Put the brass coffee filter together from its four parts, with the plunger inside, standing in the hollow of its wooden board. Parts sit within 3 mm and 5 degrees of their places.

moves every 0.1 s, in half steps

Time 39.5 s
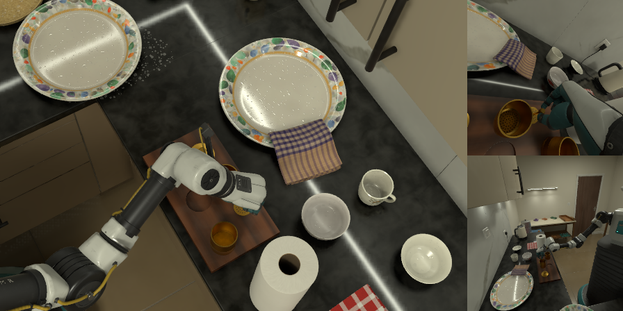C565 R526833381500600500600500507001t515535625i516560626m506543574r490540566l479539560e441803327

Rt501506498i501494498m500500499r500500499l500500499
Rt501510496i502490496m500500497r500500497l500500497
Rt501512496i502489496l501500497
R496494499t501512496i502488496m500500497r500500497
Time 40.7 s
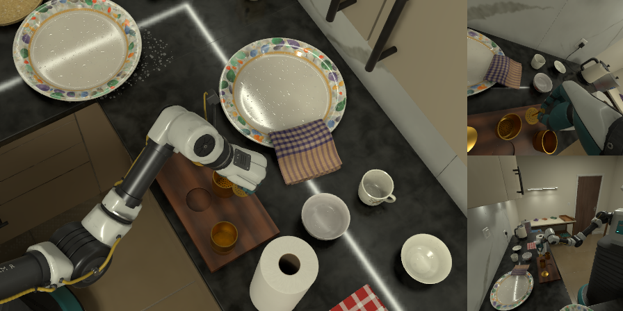C565 R523807384500600501599500486000t515536624i516559625m507544565r490541557l478541553e444795337

R458486544500522500500
R461514541500516500500
R470524529499510502500m500501499r500502499l500501499
R480514518
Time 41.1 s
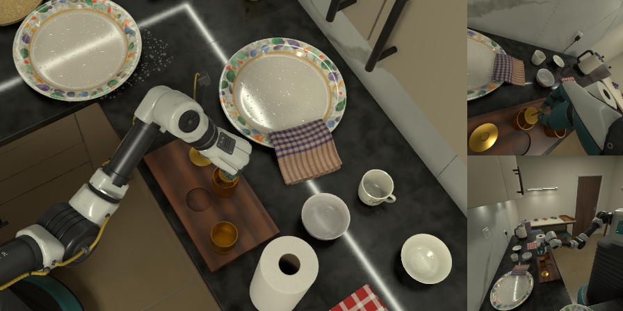C565 R516810391500600500597500476000t515536624i516559626m507544563r490542556l478542551e438793346

R488504508500502500500
hold
hold
hold
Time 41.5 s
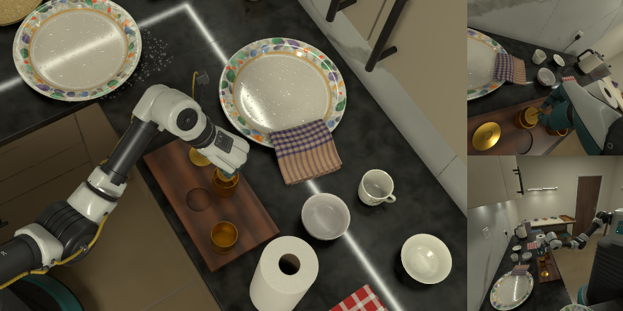C565 R515810392500600500597500475000t515536624i516559626m507545563r490543556l478542551e437793347

hold
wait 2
R496504499499500497500
R497516497500500496500
R494530498
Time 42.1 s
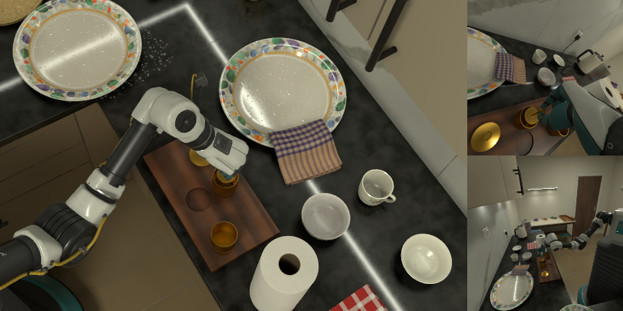C565 R515813392502600500597498475000t515536624i516559626m507545563r490543556l478542551e436794346

R496538499
R496544499
R498546499
R496544499
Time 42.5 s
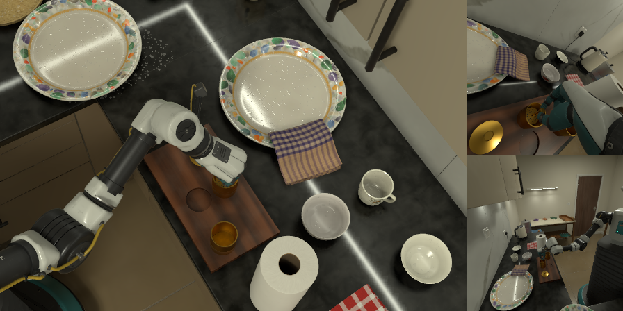C565 R515823392502600500597498475000t515536624i516559626m507545563r490543556l478542551e435797344

R496536499
R496526499
R498518499
R498512499
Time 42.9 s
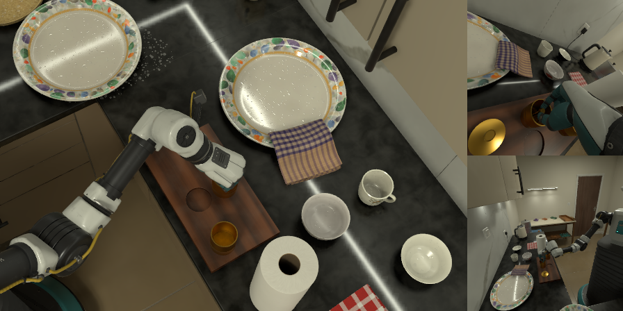C565 R515829392502600500597498475000t515536624i516559626m507545563r490543556l478542551e434799343

R498510499
hold
Rt503511496
hold
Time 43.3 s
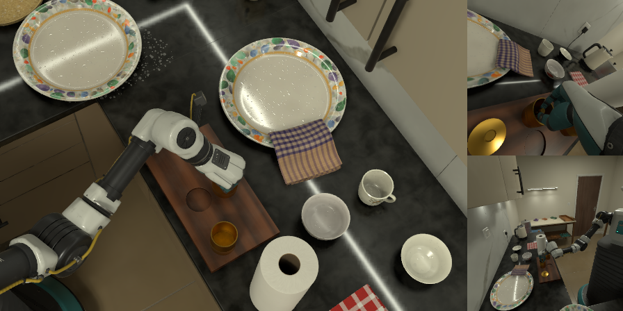C565 R515831392502600500597498475001t516536624i516559625m507545563r490543556l478542551e433800343

hold
Rt501506498i501494498
R498490499t499500500i500501500
R496484499t499498500i500502500
